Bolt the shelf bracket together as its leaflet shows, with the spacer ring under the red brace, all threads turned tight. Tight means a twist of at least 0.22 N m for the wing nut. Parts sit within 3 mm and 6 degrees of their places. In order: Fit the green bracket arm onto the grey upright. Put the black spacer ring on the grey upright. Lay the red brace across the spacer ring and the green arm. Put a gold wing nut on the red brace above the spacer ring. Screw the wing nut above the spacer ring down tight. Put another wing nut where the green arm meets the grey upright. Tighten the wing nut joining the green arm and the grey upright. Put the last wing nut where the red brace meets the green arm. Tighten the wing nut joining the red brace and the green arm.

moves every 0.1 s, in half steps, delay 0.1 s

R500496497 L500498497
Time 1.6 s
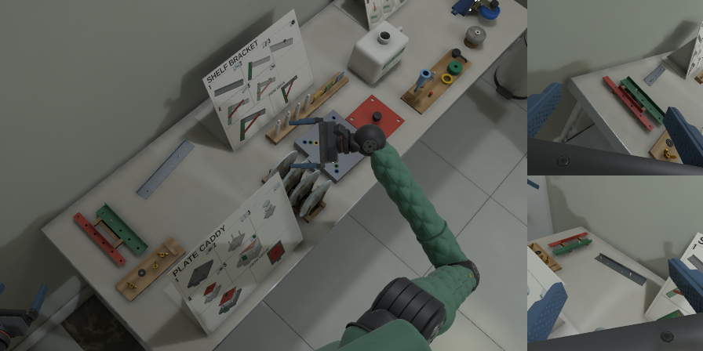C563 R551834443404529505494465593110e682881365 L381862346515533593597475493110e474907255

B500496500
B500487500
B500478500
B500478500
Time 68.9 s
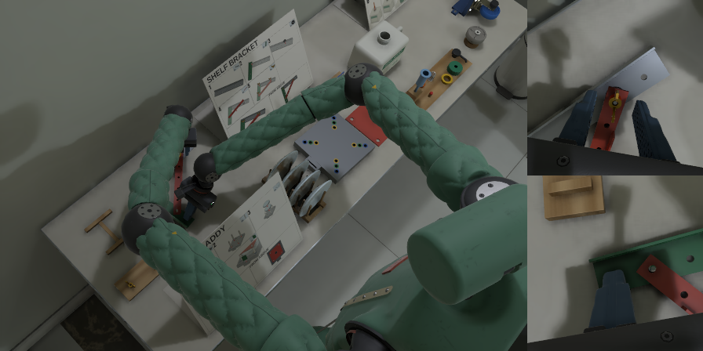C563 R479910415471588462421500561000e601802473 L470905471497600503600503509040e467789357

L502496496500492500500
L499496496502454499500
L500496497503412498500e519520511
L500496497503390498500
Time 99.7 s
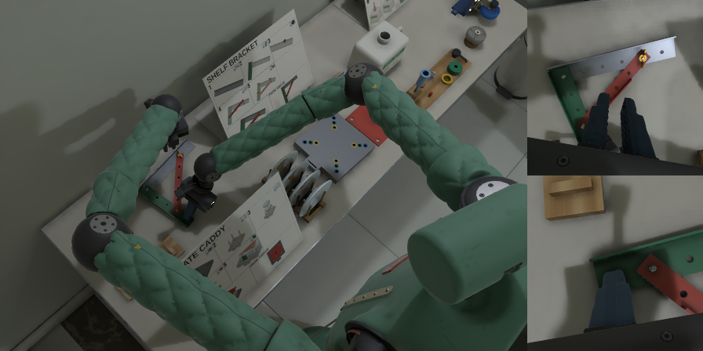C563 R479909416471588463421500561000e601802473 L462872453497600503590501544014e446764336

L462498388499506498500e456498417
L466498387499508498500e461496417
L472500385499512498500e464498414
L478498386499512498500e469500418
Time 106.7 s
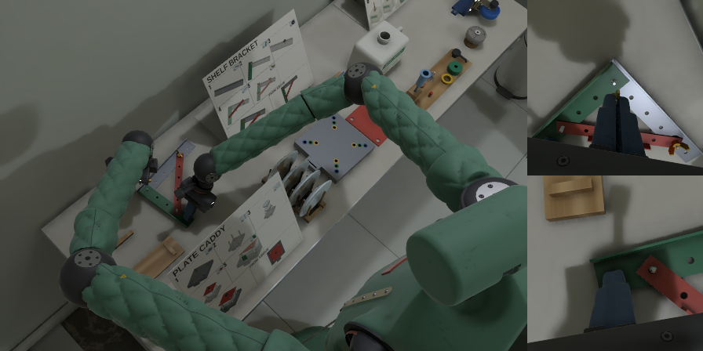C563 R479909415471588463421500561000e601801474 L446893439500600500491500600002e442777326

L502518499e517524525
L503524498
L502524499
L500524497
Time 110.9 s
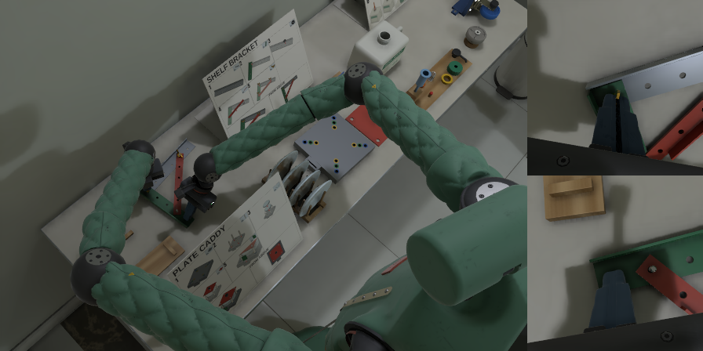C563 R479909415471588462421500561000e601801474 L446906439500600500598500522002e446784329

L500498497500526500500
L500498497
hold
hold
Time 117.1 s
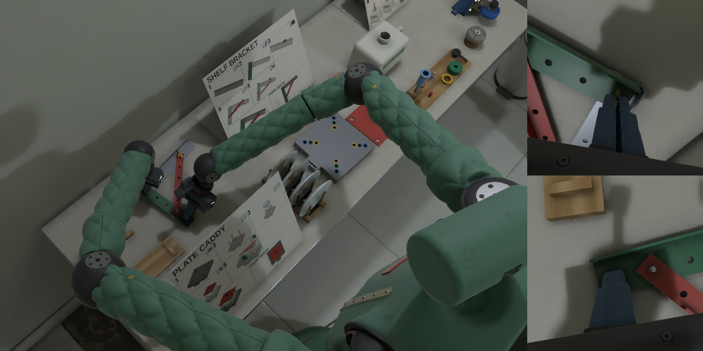C563 R479909415471588463421500561000e601801474 L446906438500600500414500552002e446785328

L502498499500614500500
L502498499500614500500e513512513
L503498498500612500500
L503498498500614500500e512512516
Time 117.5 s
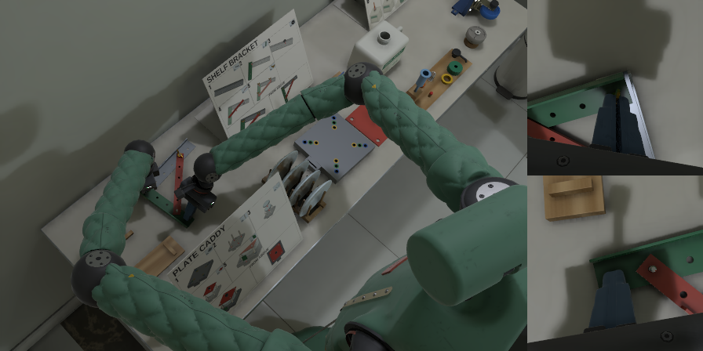C563 R479910415471588463421500561000e601801474 L446906438500600499481501598002e446785329

L500498497500616500500
L500498497500614500500e512512516
L500498497500616500500
L500498497500614500500e512512516
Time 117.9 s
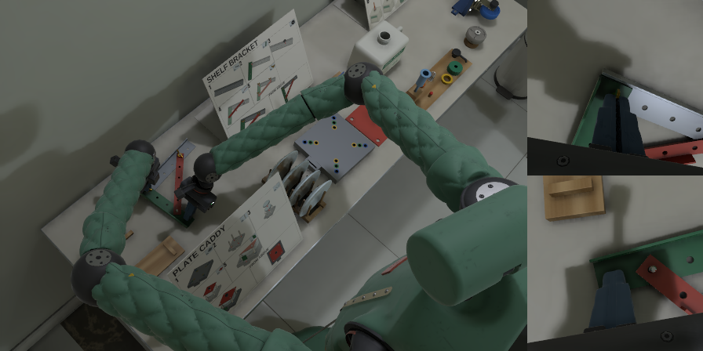C563 R479910415471588463421500561000e601801474 L446906439500600500559500581002e446784329

L500498497500616500500
L500498497500606500538e513512513
L500498497500566500500
L500498497500526500500
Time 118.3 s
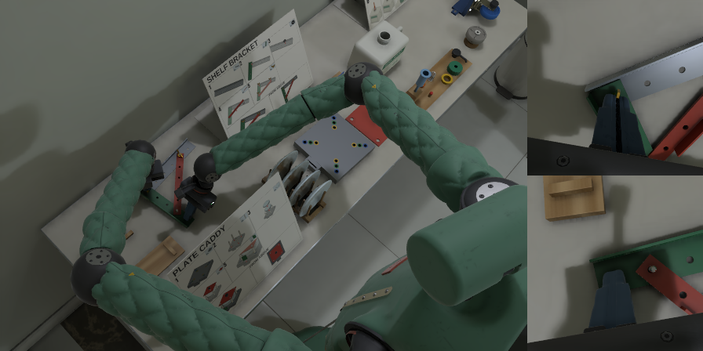C563 R479909415471588463421500561000e601801474 L447906439500600500599500515002e446784329

hold
hold
L500494497
L500494497500492500500
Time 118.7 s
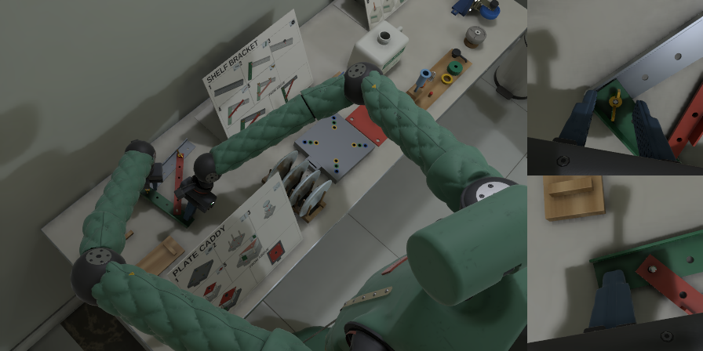C563 R479910415471588463421500561000e601801474 L446906438500600500599500510040e446784329

L500496497500454500500
L502498499500412500500e513516517
L502498499500392500500
L502496499500388500500e512516516
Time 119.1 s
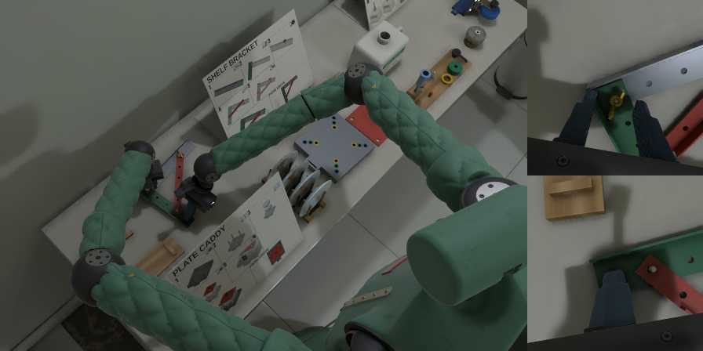C563 R479910415471588463421500561000e601801474 L446906439500600500581500559040e446784329

L500496497500384500500
L502496499498384501500e514518515
L502498496498386501500
L502498499500384500500e513516513
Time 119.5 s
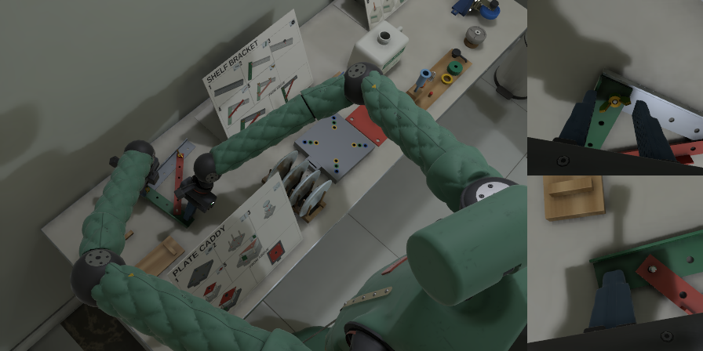C563 R479910415471588463421500561000e601801474 L446906438500600499520501598040e446785329

L500498497500386500500
L502496499500388500500e513516513
L502498496500384500500
L502496499500384500500e513516513
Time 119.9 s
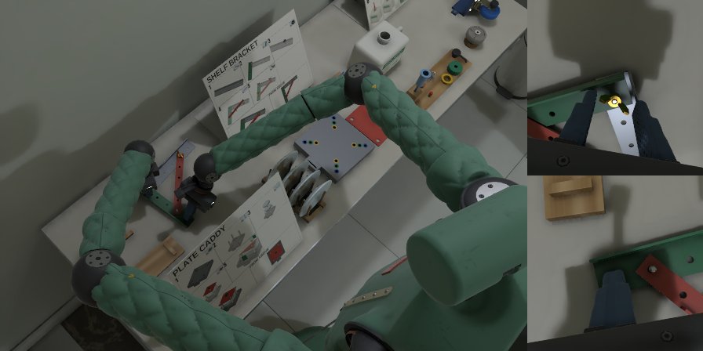C563 R479910415471588463421500561000e601801474 L446906438501600500441501581040e446785328

L503498498498386501500
L503496500498386501500e514516515
L502498499500386500500
L500496500500386500500e513518513
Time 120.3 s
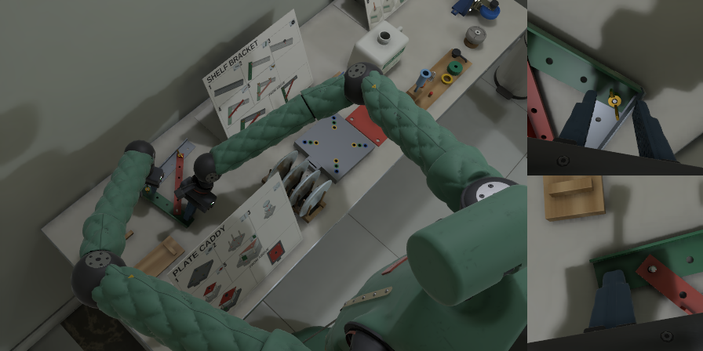C563 R479910415471588463421500561000e601801474 L446906439500600500400500500040e446786328

L500496497500386500500
L502496499501386502500e511514514
L502498496500384500500
L502496499500386500500e513516513
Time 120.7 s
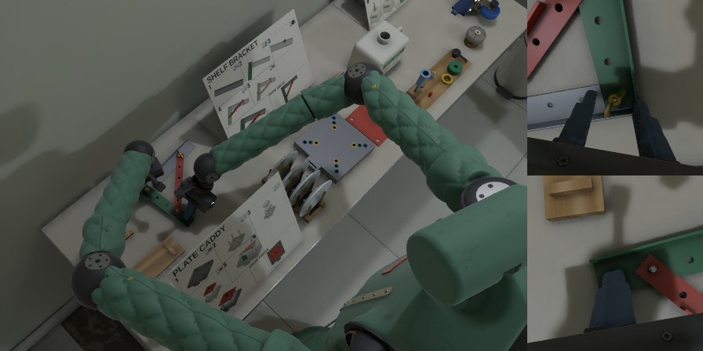C563 R479910415471588463421500561000e601801474 L446906438500600500426500433040e446786328

L500498497500386500500
L502496499500388500500e513516513
L502498496500388500500
L502494499501388502500e511514514
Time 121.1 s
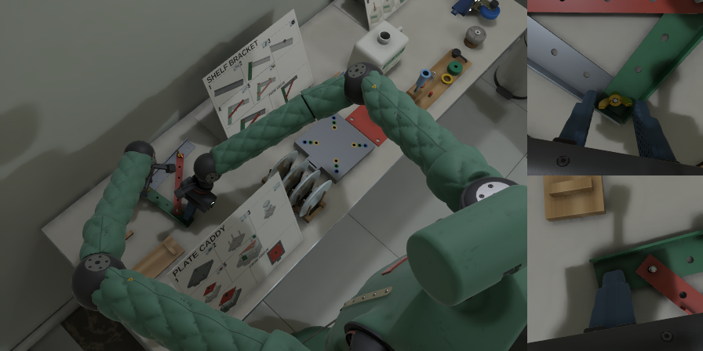C563 R479910415471588463421500561000e601801474 L446906438500600500501500400040e446787327

L502496499500388500500
L500494500500386500500e513518517
L500498497500384500500
L502496499501392502500e513518513
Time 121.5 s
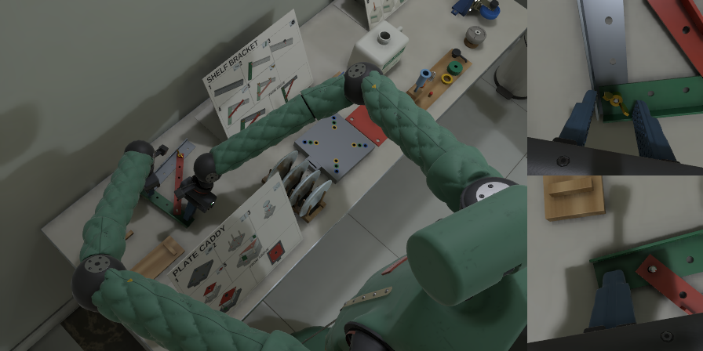C563 R479910415471588463421500561000e601801474 L446906439500600500581500441040e446788327

L502498496500432500500
hold
hold
L502498499500500500460
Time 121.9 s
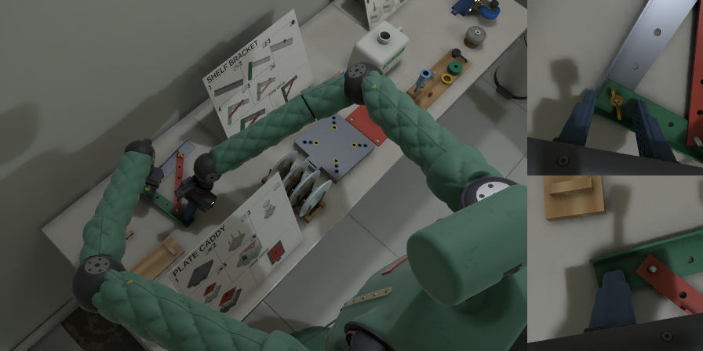C563 R479910415471588463421500561000e601801474 L446906438500600500595500468040e446789326

hold
hold
hold
hold
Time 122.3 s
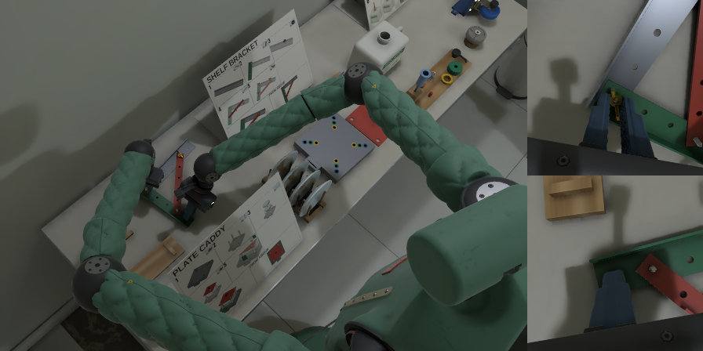C563 R479909415471588463421500561000e601801474 L446906438500600500595500468003e446789327

hold
hold
hold
L502496499501546502500
L502496499501594502500e511508517
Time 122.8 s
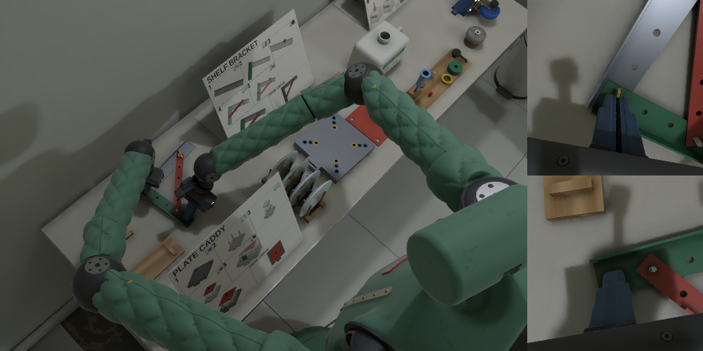C563 R479910415471588463421500561000e601801474 L446906438500600500590500457002e446789326

L502496499500614500500
L502496499500614500500e512506519
L502496499500614500500
L502496499500612500500e512508516
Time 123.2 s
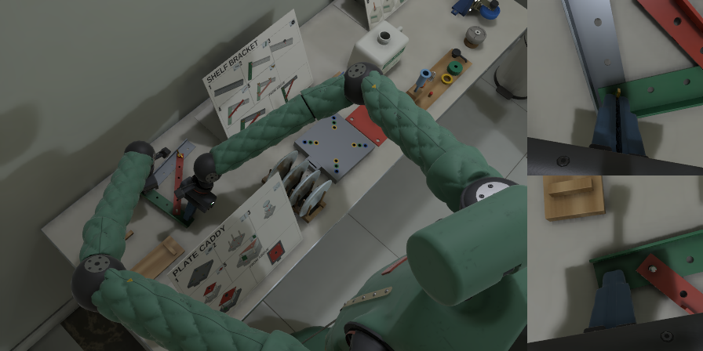C563 R479909415471588463421500561000e601801474 L446906438500600500529500404002e446787327

L502496499500614500500
L502496499500616500500e513508520
L502496496500614500500
L500496497500614500500e512508516
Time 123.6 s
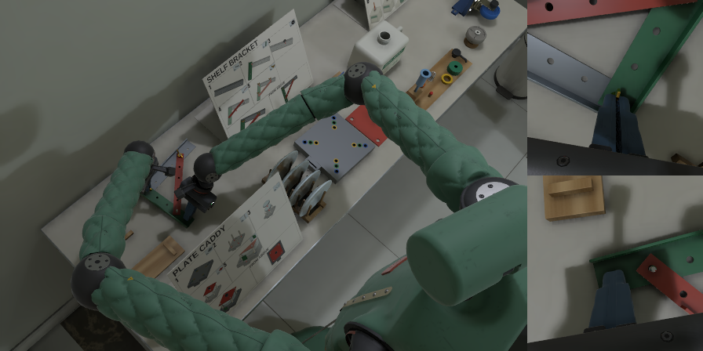C563 R479910415471588463421500561000e601801474 L446906438500600500449500414002e446786328

L500496497500616500500
L502496499501614502500e512512516
L503496498501614502500
L503496498500612500500e513512517
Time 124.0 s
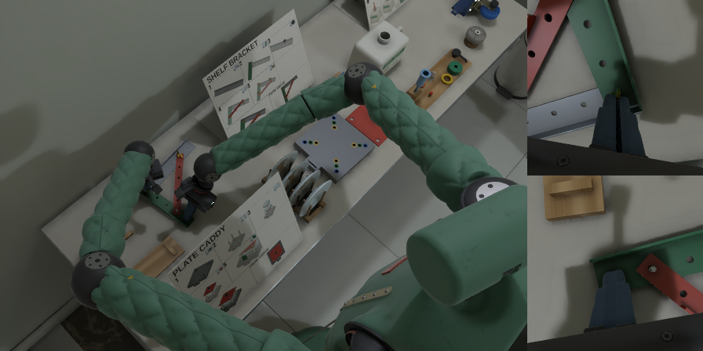C563 R479909415471588463421500561000e601801474 L446906438500600500402500482002e446786328

L502496499500612500500
L500496497500614500500e513510520
L500496497500614500500
L500496497500614500500e512512516
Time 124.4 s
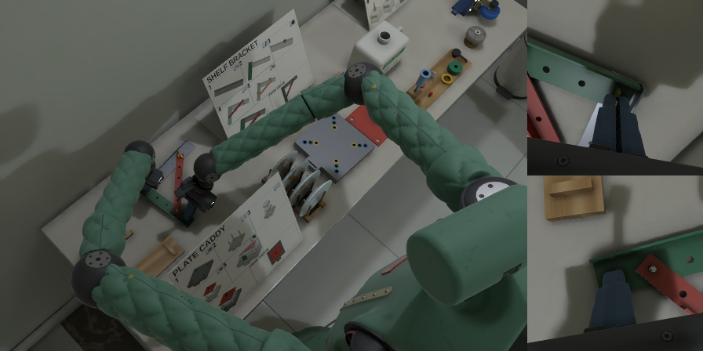C563 R479910415471588463421500561000e601801474 L446906438501600500420501560002e446785329

L500496497500614500500
L502496499501616502500e512512516
L502496499500614500500
L502496499500614500500e513510517
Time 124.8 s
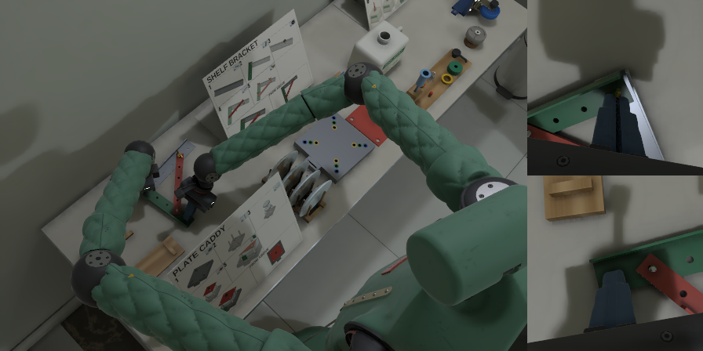C563 R479909415471588463421500561000e601801474 L446906438500600499491501600002e446785329

L500496497500616500500
L500496497500616500500e512510516
L500496497500614500500
L502496499500616500500e512512516
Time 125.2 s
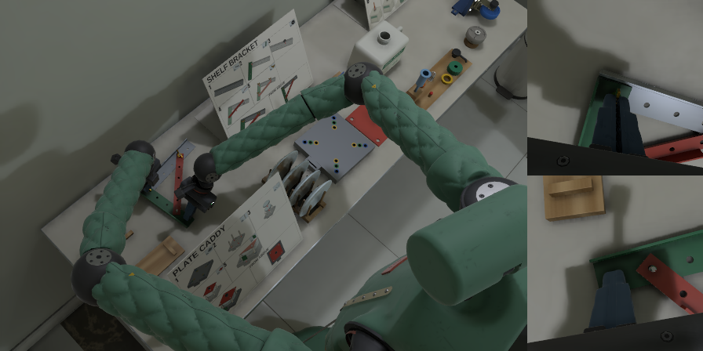C563 R479909415471588463421500561000e601801474 L446906438500600499575501567002e446785329

L502496499500616500500
L502496499500608500538e512512516
L500496497502566499500
L502496499500528500500
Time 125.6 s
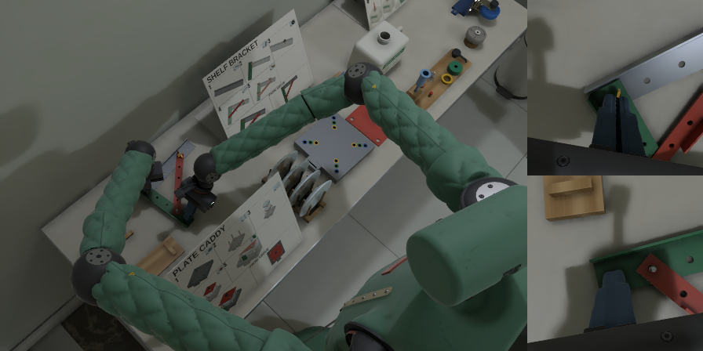C563 R479909415471588463421500561000e601801474 L446906438500600500599500512012e446784329

hold
L502496499
hold
hold
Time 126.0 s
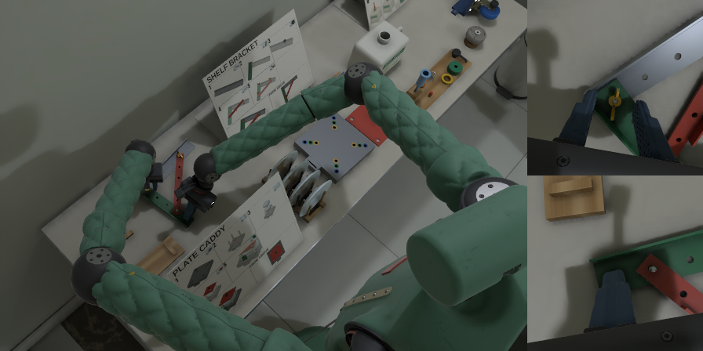C563 R479909415471588463421500561000e601801474 L446906438500600500599500510040e446784330

hold
L502496499500492500500
L502496499500454500500
L500496497500412500500e512516509
L500496497501392502500
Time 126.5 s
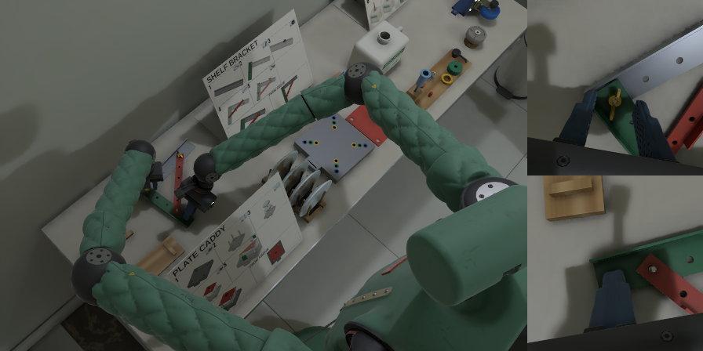C563 R479909415471588463421500561000e601801474 L446906438500600499591500541040e446785329

L502496499501386502500e512514516
L503498498500384500500
L502496499500384500500e513516517
L502498496500388500500
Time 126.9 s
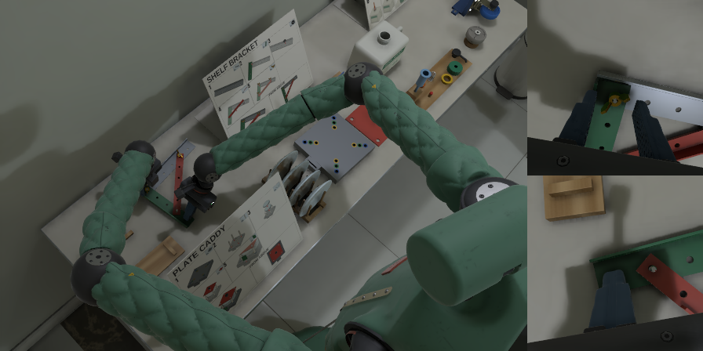C563 R479909415471588463421500561000e601801474 L446906438500600500539500592040e446785329

L502496499500388500500e513516513
L500498497500386500500
L502496499500386500500e512516516
L502498496500388500500
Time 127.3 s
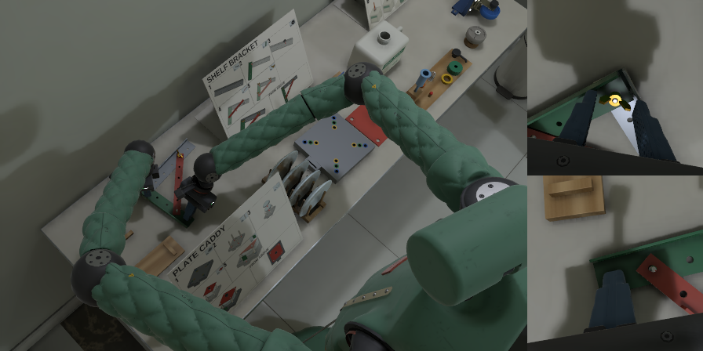C563 R479909415471588463421500561000e601801474 L446906438500600500458500591040e446785329

L502496499500388500500e512516516
L500498497500386500500
L502496499500386500500e512516516
L503498498500386500500
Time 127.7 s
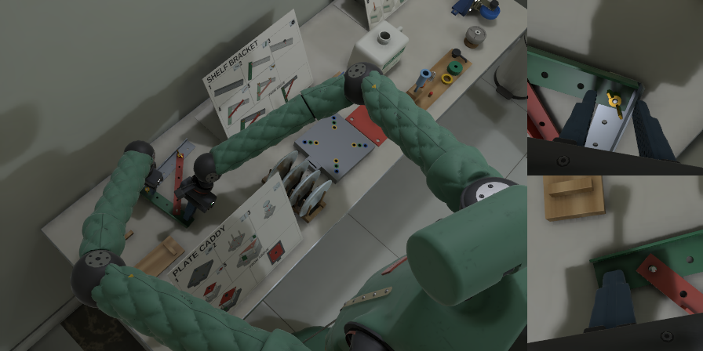C563 R479909415471588463421500561000e601801474 L446906438500600500405500530040e446785328

L503496500500386500500
L500496497500386500500e511518511
L500496497500386500500
L502496499500386500500e512514516
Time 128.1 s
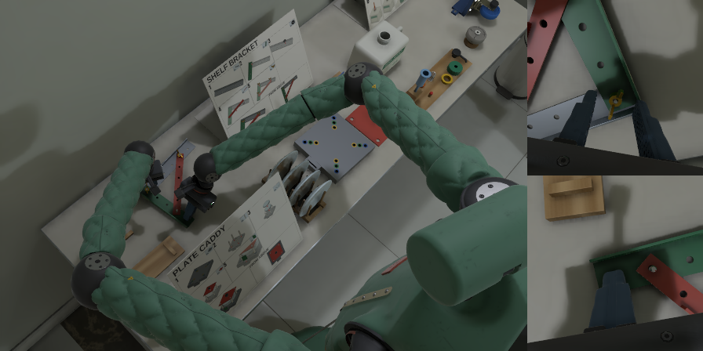C563 R479909415471588463421500561000e601801474 L446906438500600500419500442040e446786328

L503498498500384500500
L500496500500386500500e513514513
L500498497500386500500
L502496499500384500500
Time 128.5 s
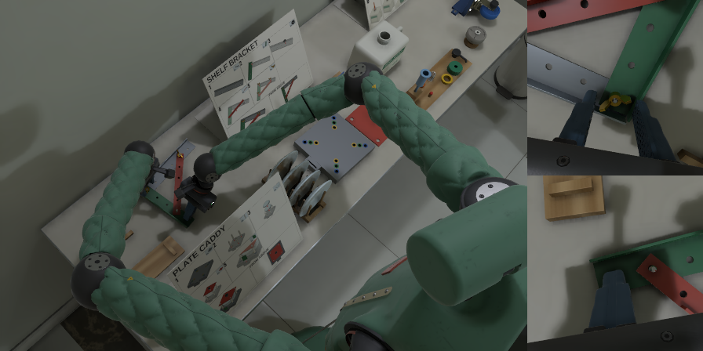C563 R479909415471588463421500561000e601801474 L446906438500600500489500401040e446787327

L503496498500386500500e513518513
L502496499500388500500
L502496499500386500500e512516516
L502498496500386500500
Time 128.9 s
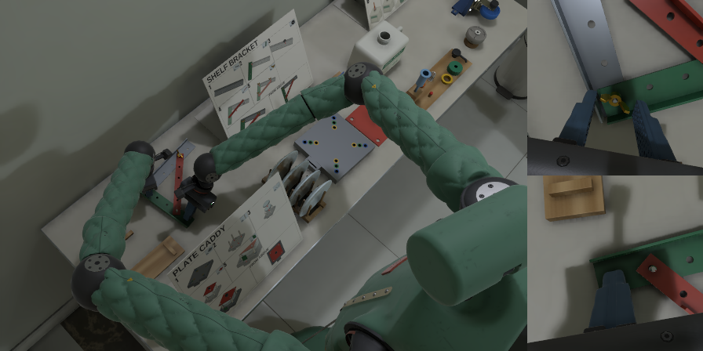C563 R479909415471588463421500561000e601801474 L446906438500600500559500419040e446788327

L502496499500394500500e513516513
L500496497500430500500
hold
hold
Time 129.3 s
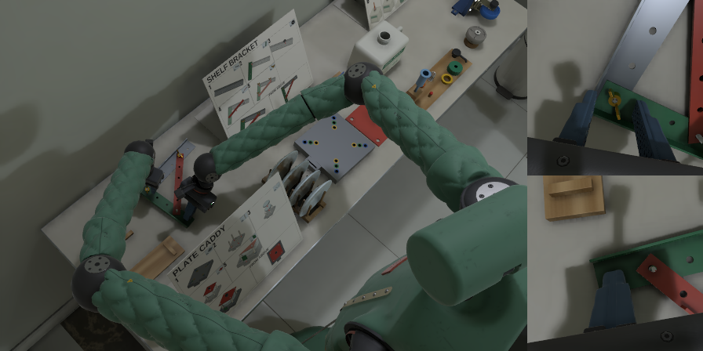C563 R479909415471588463421500561000e601801474 L446906438500600500595500468040e446788327

L502498499500500500478
hold
hold
hold
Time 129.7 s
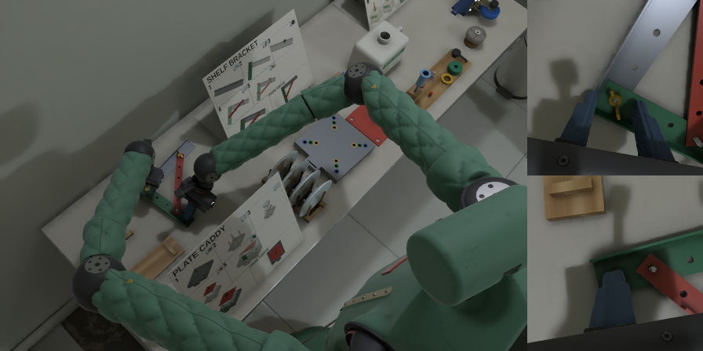C563 R479909415471588463421500561000e601801474 L446906438500600500595500468019e446788327

L502498499501500502482
hold
hold
hold
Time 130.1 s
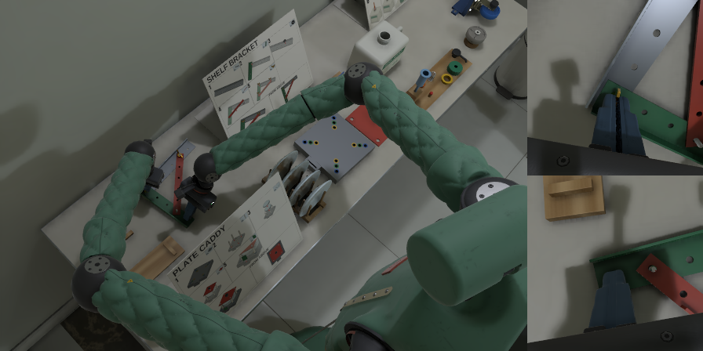C563 R479909415471588463421500561000e601801474 L446906438500600501595500468002e446788327

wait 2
L500498497500546500500
L500498497500592500500e512510519
L500498497500614500500
L502498499498616501500
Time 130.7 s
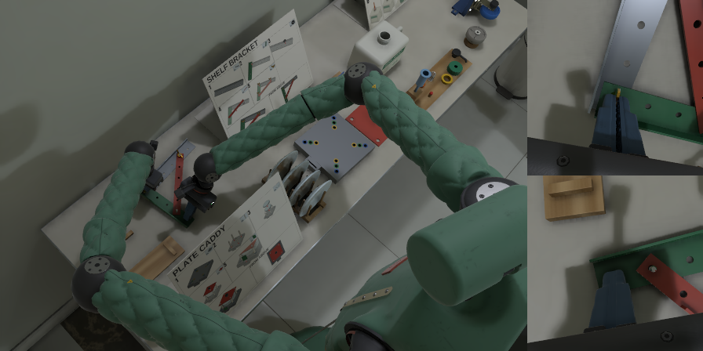C563 R479909415471588463421500561000e601801474 L446906438500600501573500432002e446788327

L502498499498614501500e515510519
L502498499500612500500
L502498499500616500500e513508520
L500498497500616500500
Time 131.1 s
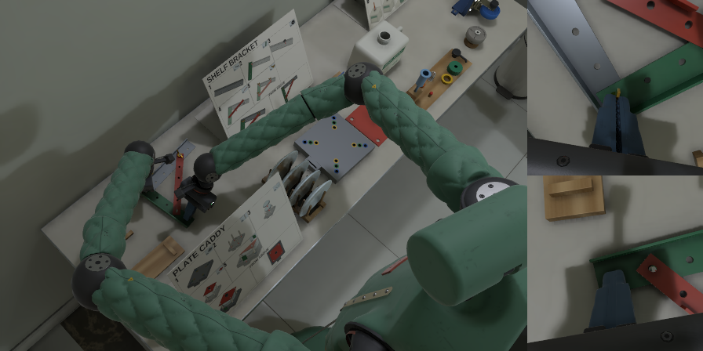C563 R479909415471588463421500561000e601801474 L446906438500600500498500400002e446787328

L502498499501614502500e512510519
L500498497501614502500
L500498497500614500500e513510517
L500498497500612500500
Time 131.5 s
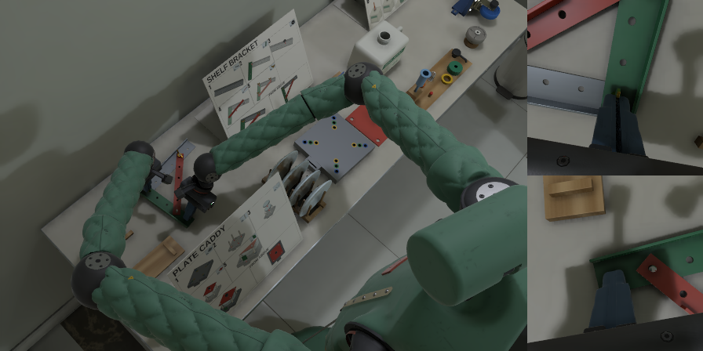C563 R479909415471588463421500561000e601801474 L446906438501600500425501434002e446786328

L502498499501616502500e512510516
L502498499500614500500
L502498499500612500500e513512517
L502498496500614500500
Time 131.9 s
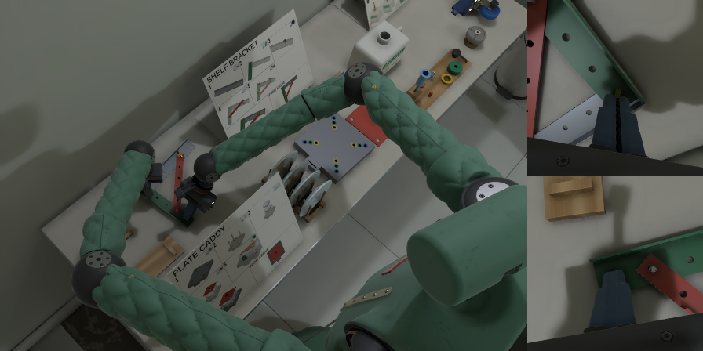C563 R479909415471588463421500561000e601801474 L446906438501600500403501522002e446786329

L502498496500614500500e512512516
L500498497500614500500
L502498499500614500500e513512517
L500498497500614500500
